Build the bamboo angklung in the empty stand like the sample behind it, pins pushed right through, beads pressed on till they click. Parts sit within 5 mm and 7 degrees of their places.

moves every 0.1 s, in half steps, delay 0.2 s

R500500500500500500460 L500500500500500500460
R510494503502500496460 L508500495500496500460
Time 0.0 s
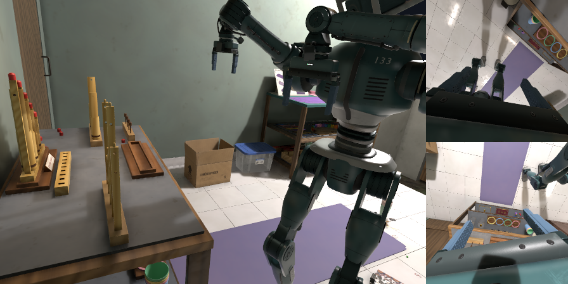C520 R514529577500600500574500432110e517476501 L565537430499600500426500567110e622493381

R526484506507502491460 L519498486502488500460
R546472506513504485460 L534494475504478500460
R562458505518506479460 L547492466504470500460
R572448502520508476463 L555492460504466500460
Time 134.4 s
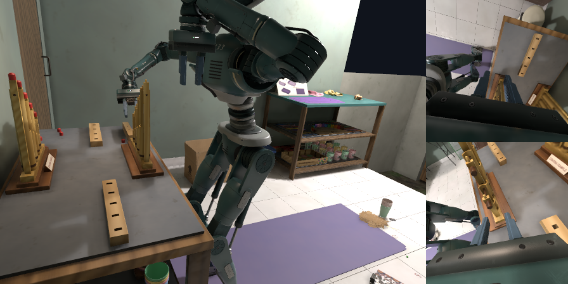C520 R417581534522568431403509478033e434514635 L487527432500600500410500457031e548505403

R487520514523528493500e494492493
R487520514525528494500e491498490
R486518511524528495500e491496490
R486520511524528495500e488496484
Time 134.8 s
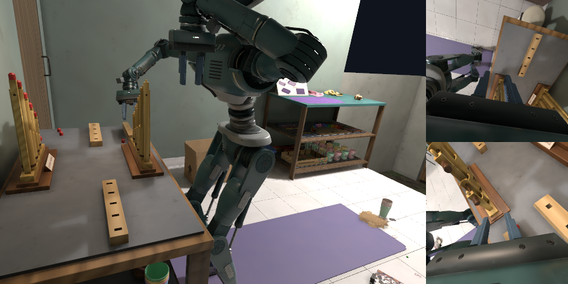C520 R414585537511579440401515500033e434511634 L487527432500600500410500457031e548505403

R486520511524528495500e488500484
R486520511524528495500e484500477
R487522510525528494500e480496471
R486522507523528493500e477486468
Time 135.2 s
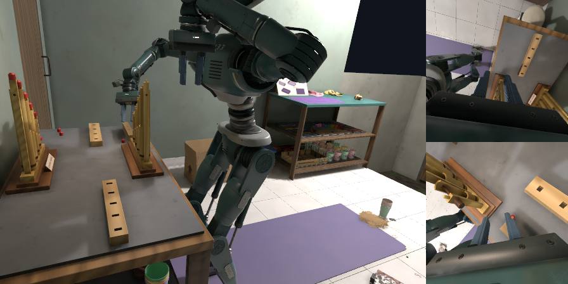C520 R411589540503588453404516523033e431510631 L487527432500600500410500457031e548505403

R489522506524528495500e476490461
R491520505524528495500e476490456
R492520503524528495500e476494454
R492520503525528494500
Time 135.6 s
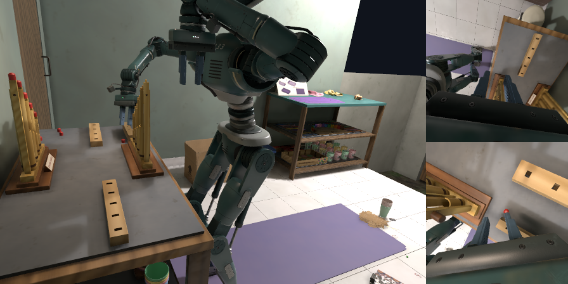C520 R408593541498595469412513545033e426509624 L487527432500600500410500457031e548505403

R492520503525528494500
R492518503522528495500
R495518502521528496500
R497518501519522496500
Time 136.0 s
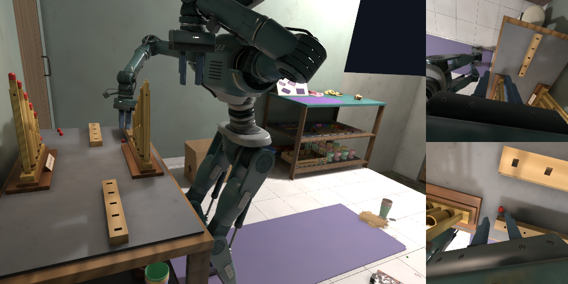C520 R406598542498599487424507564033e422508614 L487527432500600500410500457031e548505403

R497518501515516496500
R496524500508510497500
R497534501
R498530499
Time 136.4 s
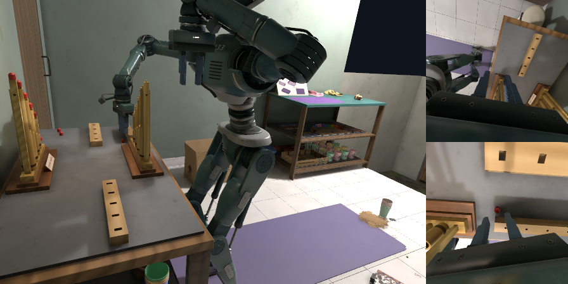C520 R405601542499600501436499577033e418508605 L487527432500600500410500457031e548505403

R500516500e499514502
hold
R500500500
hold
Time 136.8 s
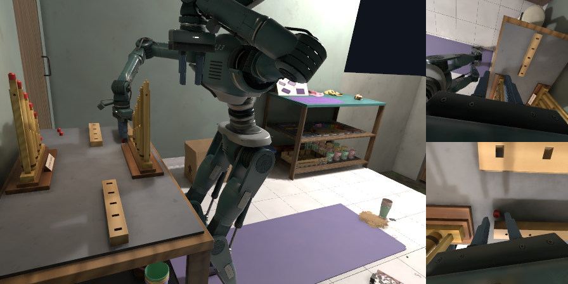C520 R405607542500600502437499578033e418512603 L487527432500600500410500457031e548505403

R498506499
R498520499
R501528498
R501528498
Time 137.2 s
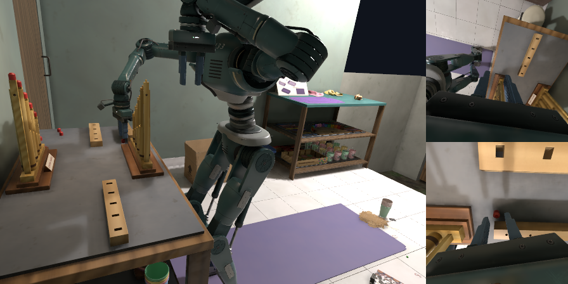C520 R405607542500600502437499578033e418512603 L487527432500600500410500456031e549504403

R498520499
R500510500
hold
hold
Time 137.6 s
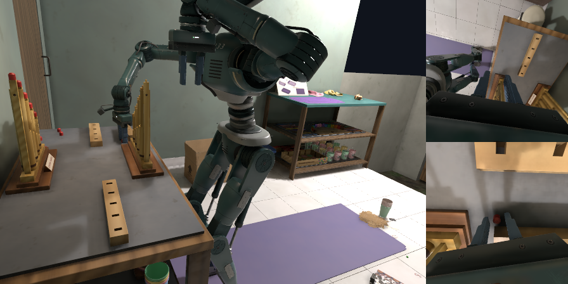C520 R405613542500600502437498578033e417515602 L487527432500600500410500457031e549504403

R500500500499502502466
hold
R500500500500500500500
hold
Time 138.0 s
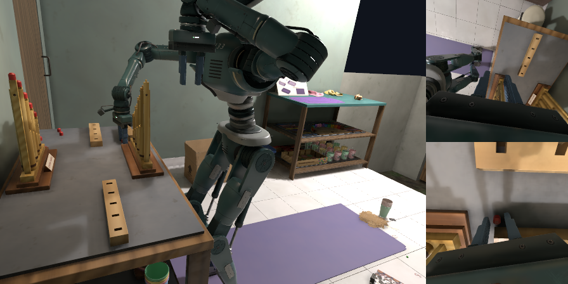C520 R405613542499600502437498578027e417516602 L487527432500600500410500457031e549504403

hold
hold
R500490500
R498476499
R497466497500498500500
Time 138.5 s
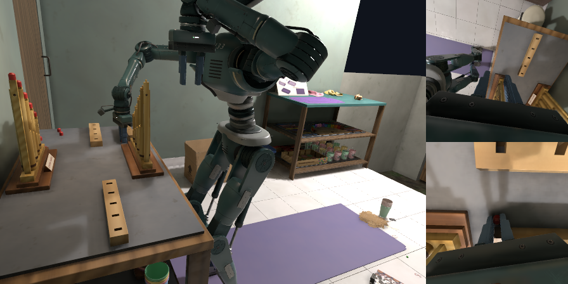C520 R405613542499600502437498578015e417516602 L487527432500600500410500457031e549504403

R498468495500494500500
R494460489500488500500
R488440482500480500500
R484418473500474500500
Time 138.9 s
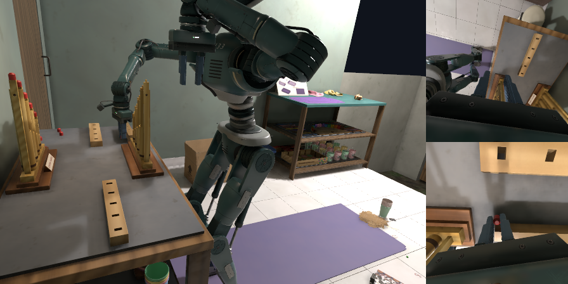C520 R404607541499600501436498577015e418513603 L487527432500600500410500457031e549504403

R483406469502472501500
R488402462502470501500e502452481
R495400456500470500500e502452475
R508408453501472498500e502458470
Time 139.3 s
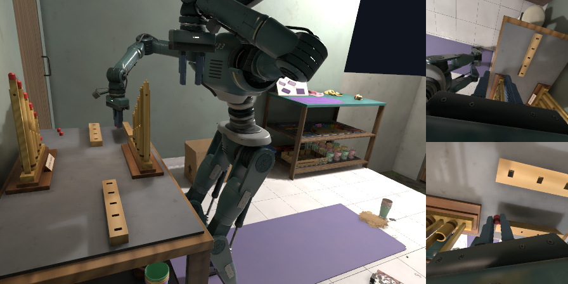C520 R401591536499600502424498565015e418506602 L487527432500600500410500457031e549504403

R517420453501472498500e501466468
R530432448500468500500e502468466
R539434441500466500500
R551436435500466500500
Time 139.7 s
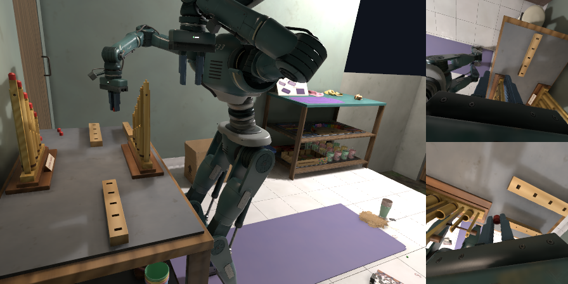C520 R402571526499600502412498547015e418497596 L487527432500600500410500457031e548505403

R554436432500468500500
R559438432501470498500
R557438431501470498500
R557440431498468499500
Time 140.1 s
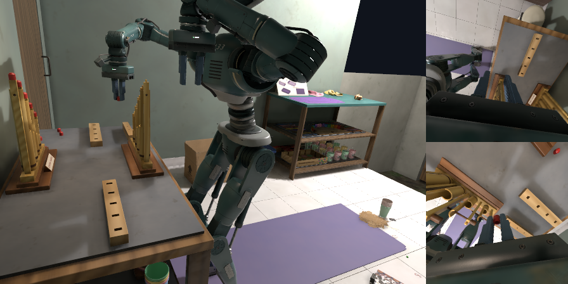C520 R412557513499600502403498524015e419490585 L487527432500600500410500457031e548505403

R557440431498468499500
R559438432500470500500e526468433
R560438430500470500500e532468429
R556442433500470500500
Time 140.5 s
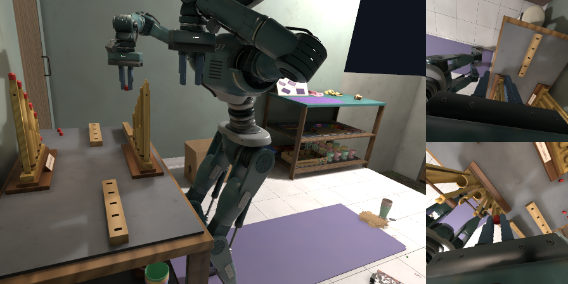C520 R424544498499600502400499501015e422485572 L487527432500600500410500457031e548505403

R550448441500472500500
R539458452498478499500
R527472464498482499500
R525482468500484500500
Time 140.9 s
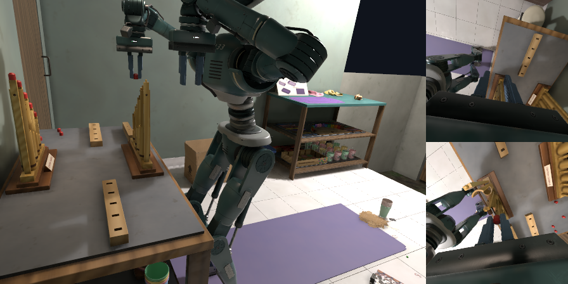C520 R436531484499600502402499479015e429479557 L487527432500600500410500457031e548505403

R532484457500486500500
R534486454500486500500
R529492458500486500500
R519506471498490499500
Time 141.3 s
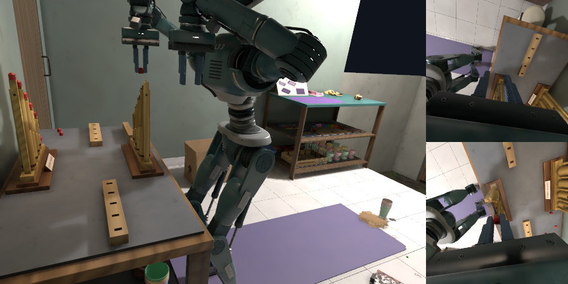C520 R443526475499600502405499467015e434478548 L487527432500600500410500457031e548505403

R512520483
R504522491
R502512496
hold
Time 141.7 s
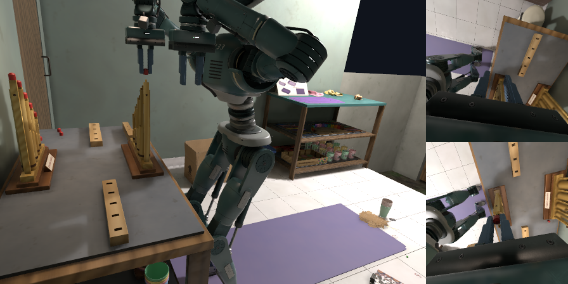C520 R447527469499600501408499460015e437480542 L487527432500600500410500457031e548505403

hold
hold
R499500502
R498502504
R498506504
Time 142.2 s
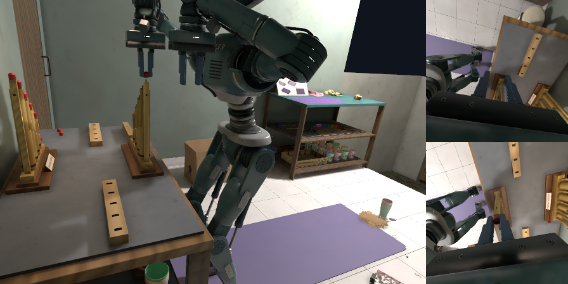C520 R448529468499600501408499461015e437480541 L487527432500600500410500457031e548505403

R499510502
R500510500
R500510500
R500510500
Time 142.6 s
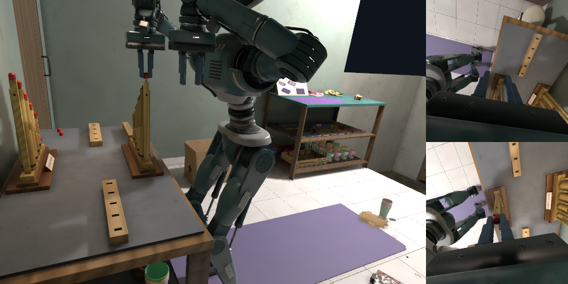C520 R447530469499600501408499461015e437481542 L487527432500600500410500457031e548505403

R500510500501500503500
R500510500
R500510500
R498514499
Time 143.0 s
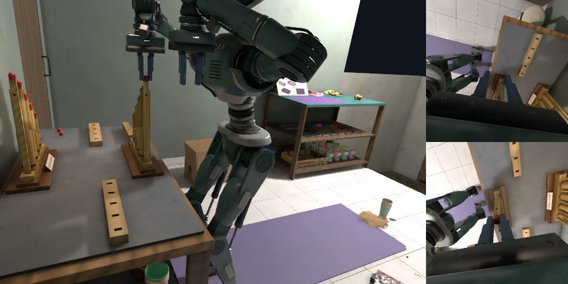C520 R447532469498600501408499461015e436481542 L487527432500600500410500457031e548505403

R498518499
R500520500
hold
hold
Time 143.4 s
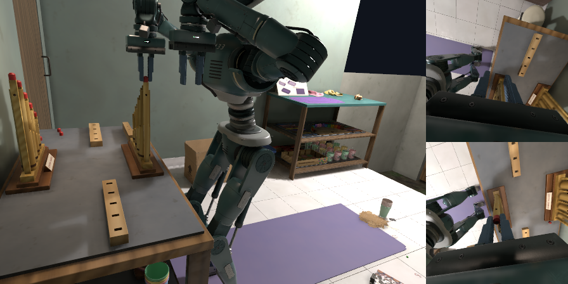C520 R447532468497600501408498461015e436481542 L487527432500600500410500457031e548505403

hold
R497508501
R497500501503498499512
R500498500
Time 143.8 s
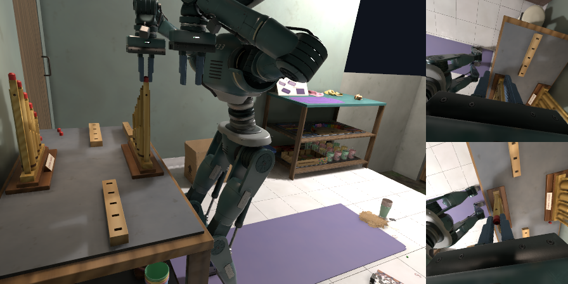C520 R447533469497600501408498461015e436482542 L487527432500600500410500457031e549505403

R502498501500500500500
hold
R498498499
R498488499
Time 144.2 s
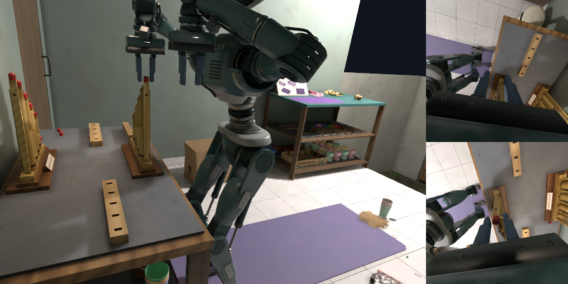C520 R447533469498600502408499460027e436482541 L487527432500600500410500457031e548505403

R501478498
R501472498498502499500
R500476500
R499488502500500500500
